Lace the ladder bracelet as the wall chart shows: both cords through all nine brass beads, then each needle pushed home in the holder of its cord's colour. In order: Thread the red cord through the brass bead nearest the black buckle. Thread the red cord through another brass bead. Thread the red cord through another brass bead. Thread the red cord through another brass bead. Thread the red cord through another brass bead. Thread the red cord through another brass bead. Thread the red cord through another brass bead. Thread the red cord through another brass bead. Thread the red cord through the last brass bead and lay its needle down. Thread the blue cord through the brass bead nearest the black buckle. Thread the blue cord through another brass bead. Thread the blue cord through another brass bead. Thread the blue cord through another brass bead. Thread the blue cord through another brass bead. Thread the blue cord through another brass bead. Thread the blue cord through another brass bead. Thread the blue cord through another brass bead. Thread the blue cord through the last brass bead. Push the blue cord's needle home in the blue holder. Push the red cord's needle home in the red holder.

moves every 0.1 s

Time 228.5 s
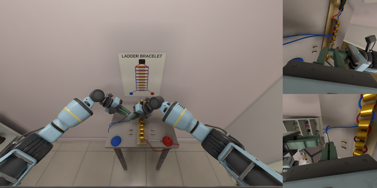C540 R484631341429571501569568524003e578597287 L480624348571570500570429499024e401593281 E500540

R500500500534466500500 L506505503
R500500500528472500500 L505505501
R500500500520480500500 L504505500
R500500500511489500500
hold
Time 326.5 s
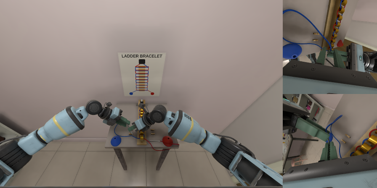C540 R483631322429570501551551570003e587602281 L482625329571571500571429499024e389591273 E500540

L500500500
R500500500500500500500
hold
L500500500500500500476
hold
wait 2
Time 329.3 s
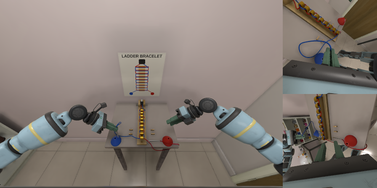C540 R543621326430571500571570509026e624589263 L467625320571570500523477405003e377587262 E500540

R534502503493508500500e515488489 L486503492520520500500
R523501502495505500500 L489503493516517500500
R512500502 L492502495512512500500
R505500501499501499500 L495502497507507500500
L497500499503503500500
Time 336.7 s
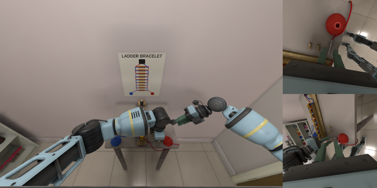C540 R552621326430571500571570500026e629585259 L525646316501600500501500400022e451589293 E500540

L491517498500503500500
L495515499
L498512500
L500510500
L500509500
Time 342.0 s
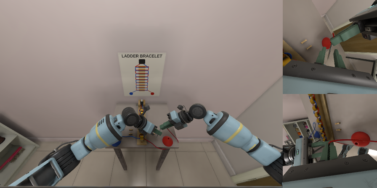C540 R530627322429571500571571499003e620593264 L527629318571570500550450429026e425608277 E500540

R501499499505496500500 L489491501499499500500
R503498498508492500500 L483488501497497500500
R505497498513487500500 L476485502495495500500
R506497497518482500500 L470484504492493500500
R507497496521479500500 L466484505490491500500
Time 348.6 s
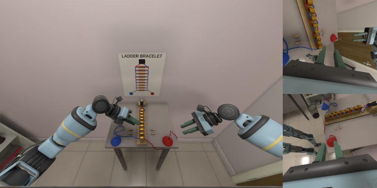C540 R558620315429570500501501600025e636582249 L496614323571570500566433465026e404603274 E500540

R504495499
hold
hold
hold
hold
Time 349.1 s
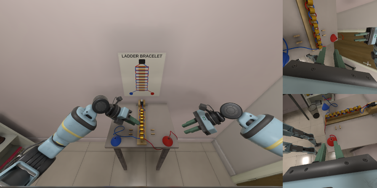C540 R559619315429570500501501600025e636581248 L496614323571570500566433465026e404603274 E500540

hold
hold
hold
hold
hold
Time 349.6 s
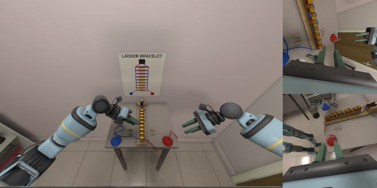C540 R559619315429570500501501600025e636581248 L496614323571570500566433465026e404603274 E500540

done
